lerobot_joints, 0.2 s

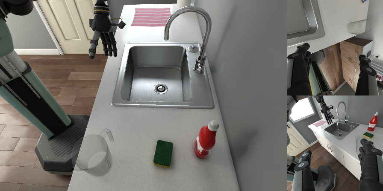R joints 62 52 -40 105 -68 39 153, 500 -88 1248, -11 92 -37, 99 7 -12, 126, tips 0 -75 145, 23 74 147, 0 74 147, -23 74 147. L joints 45 109 -39 126 -53 28 -112, 422 382 1166, 35 -45 -82, 41 -72 56, 126, tips 0 76 145, 23 -74 147, 0 -74 147, -23 -74 147. Torso joints 822. Camera 987 149 1608, -49 38 -78, 66 75 -5
{"right_j1.pos": 61.6, "right_j2.pos": 52.2, "right_j3.pos": -39.9, "right_j4.pos": 104.6, "right_j5.pos": -68.4, "right_j6.pos": 39.2, "right_j7.pos": 153.4, "right_grip.pos": 100, "right_thumb_x.pos": 0.0, "right_thumb_y.pos": -75.3, "right_thumb_z.pos": 145.1, "right_index_x.pos": 23.0, "right_index_y.pos": 73.6, "right_index_z.pos": 146.7, "right_middle_x.pos": 0.0, "right_middle_y.pos": 73.6, "right_middle_z.pos": 146.7, "right_ring_x.pos": -23.0, "right_ring_y.pos": 73.6, "right_ring_z.pos": 146.7, "left_j1.pos": 44.7, "left_j2.pos": 109.1, "left_j3.pos": -38.5, "left_j4.pos": 126.3, "left_j5.pos": -53.3, "left_j6.pos": 28.3, "left_j7.pos": -111.7, "left_grip.pos": 100, "left_thumb_x.pos": 0.0, "left_thumb_y.pos": 75.8, "left_thumb_z.pos": 144.9, "left_index_x.pos": 23.0, "left_index_y.pos": -74.1, "left_index_z.pos": 146.5, "left_middle_x.pos": 0.0, "left_middle_y.pos": -74.1, "left_middle_z.pos": 146.5, "left_ring_x.pos": -23.0, "left_ring_y.pos": -74.1, "left_ring_z.pos": 146.5, "t1.pos": 821.6}

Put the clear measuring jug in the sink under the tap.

{"right_j1.pos": 61.7, "right_j2.pos": 52.1, "right_j3.pos": -40.0, "right_j4.pos": 104.5, "right_j5.pos": -68.5, "right_j6.pos": 39.2, "right_j7.pos": 153.3, "right_grip.pos": 100, "right_thumb_x.pos": 0.0, "right_thumb_y.pos": -75.3, "right_thumb_z.pos": 145.1, "right_index_x.pos": 23.0, "right_index_y.pos": 73.6, "right_index_z.pos": 146.8, "right_middle_x.pos": 0.0, "right_middle_y.pos": 73.6, "right_middle_z.pos": 146.8, "right_ring_x.pos": -23.0, "right_ring_y.pos": 73.6, "right_ring_z.pos": 146.8, "left_j1.pos": 45.3, "left_j2.pos": 104.9, "left_j3.pos": -42.7, "left_j4.pos": 125.0, "left_j5.pos": -48.7, "left_j6.pos": 24.5, "left_j7.pos": -94.7, "left_grip.pos": 100, "left_thumb_x.pos": 0.0, "left_thumb_y.pos": 75.8, "left_thumb_z.pos": 144.9, "left_index_x.pos": 23.0, "left_index_y.pos": -74.1, "left_index_z.pos": 146.5, "left_middle_x.pos": 0.0, "left_middle_y.pos": -74.1, "left_middle_z.pos": 146.5, "left_ring_x.pos": -23.0, "left_ring_y.pos": -74.1, "left_ring_z.pos": 146.5, "t1.pos": 821.6}
